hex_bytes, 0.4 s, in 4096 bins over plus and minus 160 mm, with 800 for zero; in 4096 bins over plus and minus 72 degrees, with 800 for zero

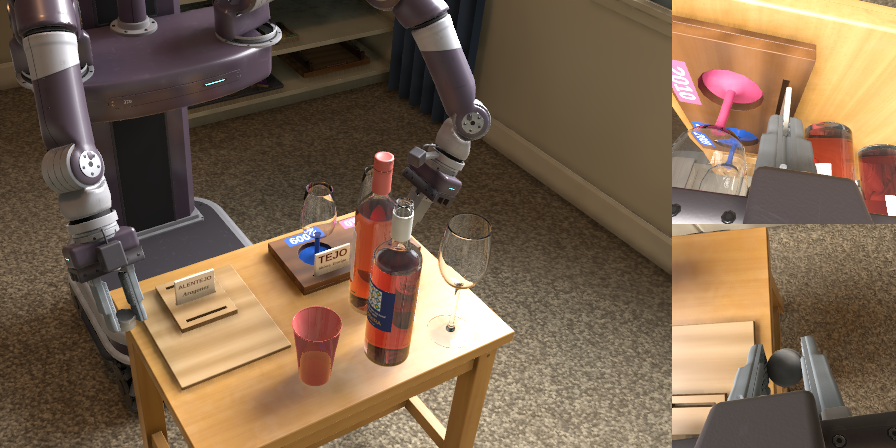R -263 792 809, 31 86 -40, -79 0 -61, 30. L 166 851 1135, -45 86 -26, 51 1 -86, 4. Base. Camera 1416, 3 60 80, 100 -5 0

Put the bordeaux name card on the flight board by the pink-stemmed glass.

800800800800800800BB78217D183B7FE7F77FEF55800800800
